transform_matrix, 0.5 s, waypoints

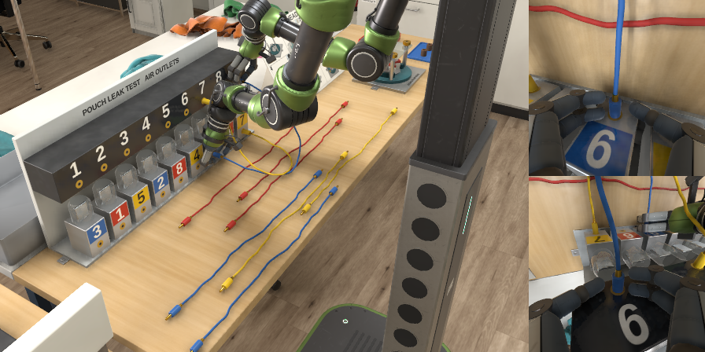R 579 -172 204, 26 32 -91, -10 95 31, 29, tips 0 -24 130, 12 22 130, -12 22 130. L 560 -16 26, 25 -32 -92, 8 95 -31, 29, tips 0 24 129, 12 -22 130, -12 -22 130. Base. Camera -337 1098 971, 45 -68 -58, -85 -53 -2
right matrix: -0.961 -0.097 0.259 0.579 -0.009 0.947 0.322 -0.172 -0.276 0.307 -0.911 0.204; gripper: 0.029; thumb: 0.000 -0.024 0.130; index: 0.012 0.022 0.130; middle: -0.012 0.022 0.130
left matrix: -0.966 0.080 0.247 0.560 -0.002 0.949 -0.317 -0.016 -0.260 -0.306 -0.916 0.026; gripper: 0.029; thumb: 0.000 0.024 0.129; index: 0.012 -0.022 0.130; middle: -0.012 -0.022 0.130
base: 0.000 0.000 0.000

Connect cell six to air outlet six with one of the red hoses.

right matrix: -0.961 -0.099 0.257 0.578 -0.011 0.946 0.323 -0.172 -0.275 0.308 -0.911 0.204; index: 0.012 0.023 0.130; middle: -0.012 0.022 0.131
left matrix: -0.964 0.082 0.254 0.559 -0.002 0.949 -0.315 -0.016 -0.267 -0.304 -0.915 0.027; gripper: 0.028; thumb: 0.000 0.024 0.130; index: 0.012 -0.023 0.131; middle: -0.012 -0.023 0.130
base: -0.001 0.000 0.000
